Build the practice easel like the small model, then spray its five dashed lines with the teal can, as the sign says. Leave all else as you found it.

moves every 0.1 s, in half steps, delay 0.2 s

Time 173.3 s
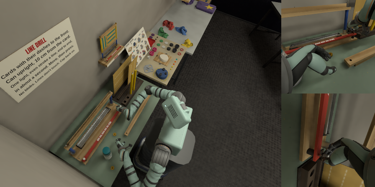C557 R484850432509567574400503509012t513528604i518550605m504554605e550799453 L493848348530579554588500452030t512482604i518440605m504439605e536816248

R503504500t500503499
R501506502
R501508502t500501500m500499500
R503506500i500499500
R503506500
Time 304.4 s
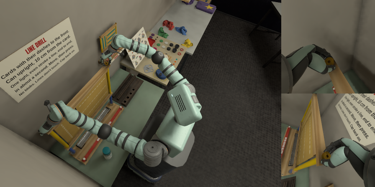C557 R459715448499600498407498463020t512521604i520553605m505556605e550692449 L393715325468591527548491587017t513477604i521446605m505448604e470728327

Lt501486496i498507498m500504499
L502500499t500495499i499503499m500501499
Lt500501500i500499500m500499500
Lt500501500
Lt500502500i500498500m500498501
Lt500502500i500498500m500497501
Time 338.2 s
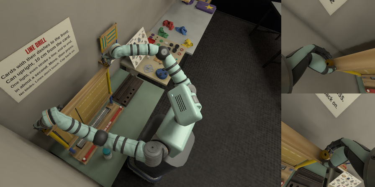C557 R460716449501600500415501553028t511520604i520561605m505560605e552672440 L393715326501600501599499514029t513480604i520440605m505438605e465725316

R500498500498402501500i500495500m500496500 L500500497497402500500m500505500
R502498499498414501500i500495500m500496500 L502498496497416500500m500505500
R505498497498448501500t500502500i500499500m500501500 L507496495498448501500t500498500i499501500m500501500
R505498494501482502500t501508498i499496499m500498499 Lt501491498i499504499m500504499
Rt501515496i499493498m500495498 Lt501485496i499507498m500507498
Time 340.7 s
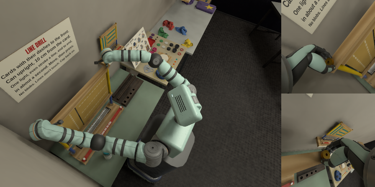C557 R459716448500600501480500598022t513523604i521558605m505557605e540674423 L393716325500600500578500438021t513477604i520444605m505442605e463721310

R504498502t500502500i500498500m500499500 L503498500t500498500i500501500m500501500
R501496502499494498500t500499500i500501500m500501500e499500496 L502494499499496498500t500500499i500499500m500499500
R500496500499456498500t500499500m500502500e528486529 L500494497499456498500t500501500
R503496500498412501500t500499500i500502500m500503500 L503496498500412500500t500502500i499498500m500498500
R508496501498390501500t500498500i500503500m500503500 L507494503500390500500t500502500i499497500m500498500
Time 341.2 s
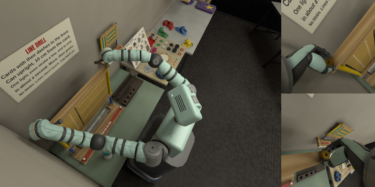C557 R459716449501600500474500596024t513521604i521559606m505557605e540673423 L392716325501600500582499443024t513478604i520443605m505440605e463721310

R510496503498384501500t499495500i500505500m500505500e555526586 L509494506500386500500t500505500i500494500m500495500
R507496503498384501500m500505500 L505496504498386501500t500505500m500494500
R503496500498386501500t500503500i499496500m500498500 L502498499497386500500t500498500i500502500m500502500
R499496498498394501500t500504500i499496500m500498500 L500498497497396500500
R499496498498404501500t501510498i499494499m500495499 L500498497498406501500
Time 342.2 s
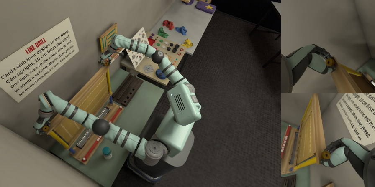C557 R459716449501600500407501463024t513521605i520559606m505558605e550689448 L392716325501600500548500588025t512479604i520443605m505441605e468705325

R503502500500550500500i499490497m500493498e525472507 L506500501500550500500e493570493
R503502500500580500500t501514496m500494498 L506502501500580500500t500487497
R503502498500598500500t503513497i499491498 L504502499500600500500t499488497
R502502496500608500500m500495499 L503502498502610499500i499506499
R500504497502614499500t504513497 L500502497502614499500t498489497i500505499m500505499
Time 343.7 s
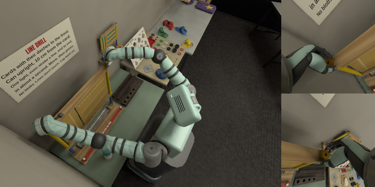C557 R459716448501600500442501582026t512520605i521560606m505558605e546671431 L392716325502600500597499475025t514479605i520443605m506439605e464723313

R500496497498384501500t502503500i499497500m500499501 L500500497498386501500t499498500i500502500m500501500
R498496497498392501500m500496500 L499500496498394501500m500505500
R499498498500404503500t501506500m500495500 L499498496498404501500m500505500
R503498498500420503500i500498500m500498500 L502496496497422500500m500505500
R505498497498456501500t501509498i499496499m500497499 L505496497498456501500t500496499i499502500m500501500
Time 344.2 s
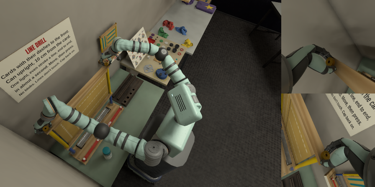C557 R459716449501600500400501491026t513520605i520559606m505559605e554683449 L392716325501600501570499571027t513480605i521441605m506439605e467717323

Rt501515496i499493498m500494498 Lt501490498i499505499m499503499
R507498495500498500500t501516495i499492498m500493497 Lt501484496i499507498m499506498
R506498498500510500500t501516496i499491498m500493498 L508498497500512500500t501487496
R503500500500546500500t501514496e522474507 L504500499502546499500t501489497e493564493
R502502499500578500500t501513496 L506504501502578499500t501491497i499504499m500505498
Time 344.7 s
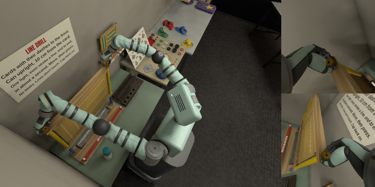C557 R459716448501600500407500464021t513523604i520558605m505557605e550690448 L392716325500600500549500587021t513476604i520444605m505441605e468705325

R503502498500598500500t502511497i499493498m500495498 L504504499500598500500t500492498
R502502496502608499500t503510498i499494499m500495499 L503502498500610500500m500504499
R500504497502614499500t503509498i499495499m500496499 L500502497502614499500t498492498e488536452
R497504500502616499500 L496502498502616499500t498491498
R497504502502616499500t504509498i499496499m500497499 L496502498500616500500
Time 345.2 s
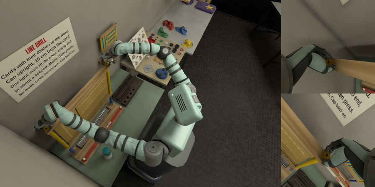C557 R460716448501600499416501554021t511522604i521557605m506556605e553674442 L393716325501600500599499513021t514477604i520444605m505442605e465725317

R500502503502614499500t503507498i499497499m500498499 L500502500502614499500t498492498
R502500503503580500500t501503500i499499500m500499500 L501498502502580499500t499497500i500502500m500501500
R503496500504534499500t499500500i500500501m500501500 L501494502503534500500t500501500i500499500m500499500
R504494502502474499500t499499500i500501500m500501500e514490510 L504494502500474500500t500501500
R507496503499420498500t500498500i500501500m500502500 L507494503499420498500t500502500i500498500m500498500
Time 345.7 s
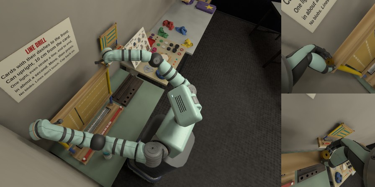C557 R459716448500600500478500598022t512522604i520558605m506556605e541673425 L392716325501600500579500439022t514477604i520444605m505441605e463721310

R511496502497392500500t500498500i500502499m500503500 L510494503500394500500t500502500i500497500m500498500
R510496500498384501500t500496500i500504500m500505500 L510494503498386501500t500504500i500495500m500496500
R506496501500384503500t501495500i500505500m500505500 L506496501498384501500t499506500i500495500m500495500
R500496500498384501500t502501500i500499500m500499500e517560559 L499498498498384501500t499499500i500500501m501500500
R499498498498392501500t502505500i500495500m500496500 L498498497497392500500t499496500i500504500m501504500
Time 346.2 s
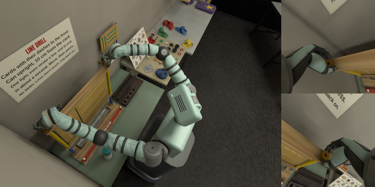C557 R460716448501600500414501551030t511518604i520561605m506561605e553673440 L393715325501600501599499516029t514481605i520440605m505438605e465724317

R498498497498402501500t501506500i500495500 L499498496497404500500i500504500m501504500
R502498496498418501500t500501500i499500500m499500500 L502498496498420501500i500504500m500504500
R505498497498452501500t500506499i499499500m500499500 L505496497498454501500i500501500m499500500
Rt501512497i499495499m500496499 L509496496498484501500t500492498i500504499m500503499
Rt501516496i499493498m500494498 L509498496t501485496i499506498m500506498
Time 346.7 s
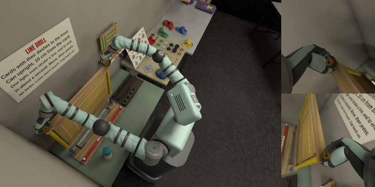C557 R459716449501600500406501466026t513520605i520559605m505559605e551688448 L392716325501600500550499586025t513479605i520443605m506440605e468707325

R505498497500510500500t501510497i499494498m500495498 L506500498501510502500t501488497i499505499m500505499
R503500498500544500500t501512497i499492498m500494498 L504500499502544499500i499505499m500506499e490558492
R502502499501576502500 L504502499502576499500t501491498
R503502498501594502500t502513497m499494499e524442488 L503504498500596500500t500491498m500505499
R503502498502606499500t504515496i499492499m499493498 L503504498500608500500
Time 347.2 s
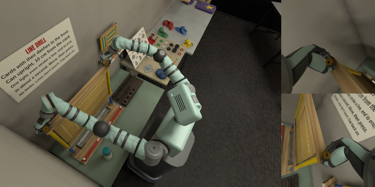C557 R459716449501600500401501485022t512523604i520558605m506557604e552687449 L392716325501600500566499576021t514476604i520444605m505441605e467711325

R502502499502612499500t505516495i499492498m499492497 L500502497502614499500
R497502500502616499500t505515496m500493498 L496502498502616499500t498492498i500503499m500503499
R497504502502616499500t504513496i499494498m500495498 L496504498502616499500t498494498
R498502504502616499500t503512497i499494499m500496499e422504399 L499502498502614499500t497495499i500502500m500502500e486476456
R501502502502586499500t503511497i499495499m500497499 L500502500501584502500t497496499
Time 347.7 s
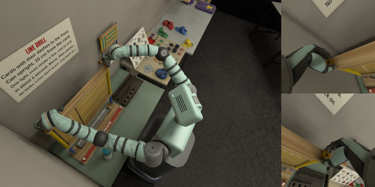C557 R460716448501600499436501576021t512523604i520557605m505556604e551672438 L393716325501600500598499482021t515476604i520444605m505441605e465725315

R502502499503538500500 L500500500501538502500t497493498i500503499m500503499
Rt504510498
Rt504509498 Lt497494498i500503499m500502499
Lt497494498m500503499
Lt498491498i499504500m500505499
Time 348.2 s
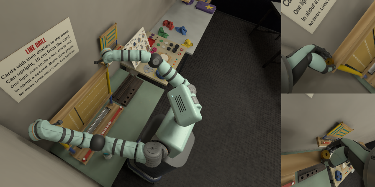C557 R459716449500600500480500598021t512524604i521558605m505556604e540673423 L392716325500600500578500438021t514476604i520444605m505441605e463721309

Rt503508498m500498499 Lt499490497i499505499
R502500499t501504500i499497500m500499500 L502498499t499495499i500502499m500502499
R503496500t499500500i500501500m500501500 L503496500t500501500i500499500m500499500
R504494502500470497500t500499500 L504494502499472498500
R504496502499424498500t500499500i500502500m500502500 L506494501499424498500t500502500i500498500m500498500
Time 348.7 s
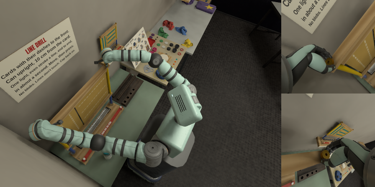C557 R459716448500600500480500598022t512523604i521558605m505556605e540673423 L393716325500600500579500438021t513476604i520444605m505441605e463721309

R507496503498394501500t500498500i500502500m500503500 L508494501500394500500t500502500i500497500m500498500
R508496501498384501500t500497500i500503500m500504500 L508494504498386501500t500503500i500496500m500497500
R507496500498384501500t500492500i500507500m500507501e541544576 L507496503498386501500t500508500i500493500m500494500
R502496499498384501500i500505500 L502496499498386501500m500496500
R499496498498392501500i499503500 L499498498497392500500m500498500
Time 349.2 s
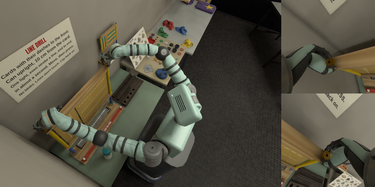C557 R459716448502600500415501553029t512519604i521562605m505560605e552673440 L393716325501600500599499514029t513480604i521440605m505437605e465725316

R499496498498402501500 L499498496497404500500
R502498496498414501500t501505500i499497500m500497500 L502498496498418501500t500496500i499502500m500502500
R505500497498450501500t501507500i500495500m500495500 L505496497498450501500t500495500i499504500m500505500
R505498497498484501500i500495500m500494500
R507496495t500505500i500495500m500494500 L509496496501498502500t499496500i500504500m500504500
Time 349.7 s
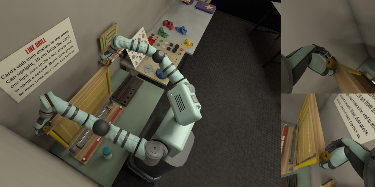C557 R459716449501600500406501466037t512515605i520565605m505564606e551688448 L392716325501600500551499586037t513485604i520436605m505435605e468708325

Rt500499500i500495500m500499500 Lt499497500i500504500m500504500
Ri500495500 Lt500497500m500504500
Ri500495500 Lt500501500i500499500m500500501
Ri500495500 Lt501494499i500502500m500502499
Ri500495500 Lt501487497i499505499m500505498
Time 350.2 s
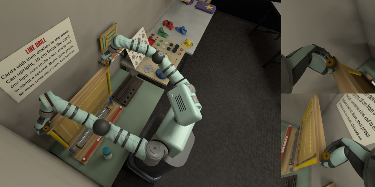C557 R459716448501600500407500463027t513518605i520557605m505559606e550690448 L393716325501600500548499588026t513480604i520441605m505441605e468705325

Rt500505499i500498499m500497499 Lt502481495i499509498m500509497
Rt501513497i499496498m500494498 Lt501483495
Rt501520495i499492497m500491497 Li499509498m499509497
Ri498490497m500492497 L504498499500506500500t501487497i499507499m499508498
R504498499i498489497 L504500499500538500500t501490497i499506499m499507498
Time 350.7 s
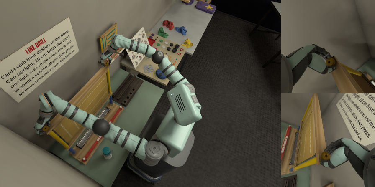C557 R459716448501600500407501464023t513520604i520556605m505556605e550689448 L392716325501600500548499588022t513477604i520442605m506442605e468705325

R504500499t502514496i498490497m500494498 L504502499500572500500i500505499m500506498e491588484
R503500498t502511498i499491498m500496499 L504502499500594500500
Rt502512497 L503502498502608499500
Rt502514496i499490497m500495498 L503502498502614499500t499489498i499505499
Rt502513497i499491498m500496499 L502502499502614499500t498488497i499506499
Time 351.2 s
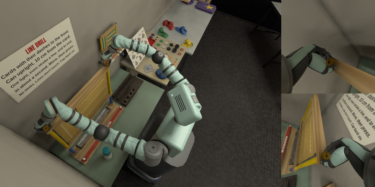C557 R459716449501600499407500464022t512521604i520555605m505555604e550690448 L393716325501600500588499547021t514477604i520443605m505442605e466720322

Rt501512497i499492498 L500502500502616499500m500506499e487496453
Rt502513497 L500500500502616499500
Rt502515496i498490497m500495498 L502500499503590500500t496489497i499505499
Rt502512497i498492497m500496498 L503500498503544500500t495491498i500504499m501505499
Rt502514496i498491497m500495498 L504500499t494493498i500503499m501503499
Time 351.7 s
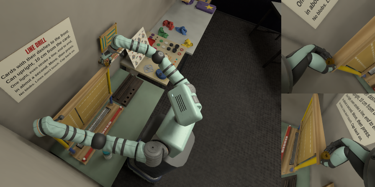C557 R459716448501600499407500464022t513521604i521555605m505555605e549690448 L393716325501600499584499447020t516476604i520444605m505443605e463722311

Rt502516496i499490497 Lt493494498i500502499
Rt502518495i499489497m500494498 Lt493495498m501502499
Rt502517495i499490497 Lt494496499i500501500
R502498499501498502500t501508498i499495499m500497499 L502498499t498498500m500501500
R502494496t500499500i499500500m499500500 L499494498500500500500t501500500i500500501m500501500
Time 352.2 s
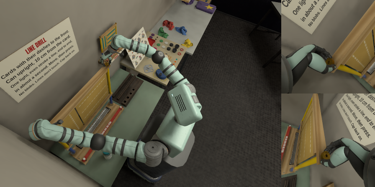C557 R459716448501600499407500464021t513521604i521555605m505555604e549690448 L393716325501600500578499438021t515477604i520443605m505442605e463721310

R503494498501500502500t500499500i499501500m500501500 L499494498500470500500t501500500i500499500m500499500
Rt500498500i499502500m500502500 L503496498500424500500t500501500i500498500m500499500
Rt500498500i500502500m500503500 L506496498500394500500t500502500i500497500m500498500
Rt500497500i500503500m500504500 L506496501498386501500t500503500i500496500m500497500
R504496499t500494500i500508500m500507500 L503496500498386501500t499508500i500493500m500493500
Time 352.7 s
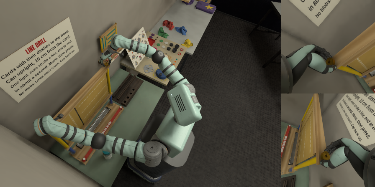C557 R459716448500600500407500463026t512518604i520557605m505557604e550689448 L392716325501600500596499471025t516479604i520441605m505441605e464723312

Rt500495500m500507501 L503496500498386501500t498507500m500494500
Rt500497500 L504496499498392501500i500496500m500496500
L503496498498404501500t498502500
Rt500504500i500497500m500498500 L503496498498416501500t498496500i500503500m500502500
Rt500506500i500495500m500495500 L506496498498448501500t499494500i500505500m500505500
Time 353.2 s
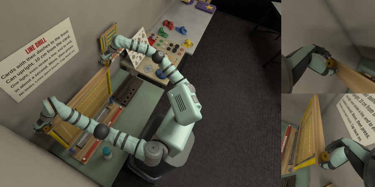C557 R459716448500600500407500463039t512513604i520565605m505565605e550689448 L392716325500600501573499569040t514487604i520434605m505434605e467718323

Ri500495500 Li500505500
Rt500504500i500495500m501495500 L506498498500498500500t500496500i500506500m500505500
Rt500504500i500495500m501495500 Lt500496500i500505500m500505500
R503498498i500495500m500495500 Lt500498500i500502500m500501500
Rt500504500i500494500m500495500 Lt500492498i499504499m500504499
